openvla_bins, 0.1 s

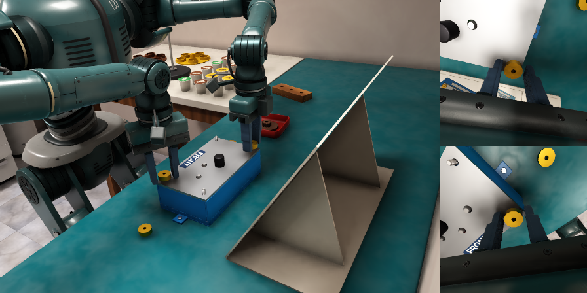R -113 57 748, 6 87 49, -90 26 -35, 33. L 72 -10 836, 7 87 48, 51 -45 73, 33. Base. Camera 487, -7 -87 -49

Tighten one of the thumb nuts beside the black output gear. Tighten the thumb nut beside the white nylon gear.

128 128 128 126 91 107 78 128 128 128 125 91 107 77 128 128 128
